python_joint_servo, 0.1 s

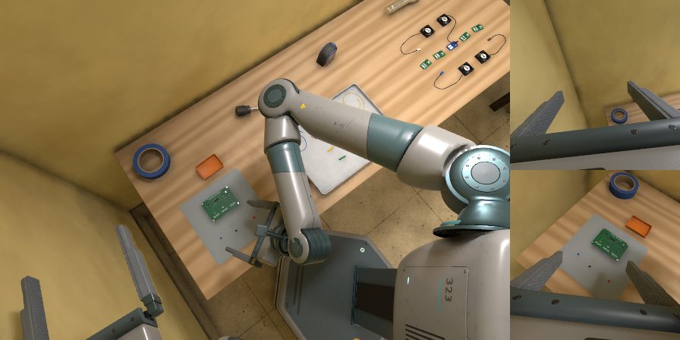R joints 64 30 -96 142 -152 116 117, 474 -145 110, 58 -16 -80, -26 -97 0, 128. L joints 56 -11 -1 115 36 -105 169, 687 -15 508, 61 -72 -32, -77 -64 -1, 128. Torso joints 760. Camera 449 -44 997, 2 -29 -96, -99 -16 3
right.servo_j([1.110, 0.530, -1.681, 2.472, -2.659, 2.022, 2.035])
right.gripper.move(0.128)
left.servo_j([0.978, -0.196, -0.015, 2.003, 0.637, -1.834, 2.949])
left.gripper.move(0.128)
torso.move(0.760)

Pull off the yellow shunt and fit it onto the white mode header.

right.servo_j([1.142, 0.582, -1.742, 2.473, -2.696, 1.897, 1.967])
right.gripper.move(0.088)
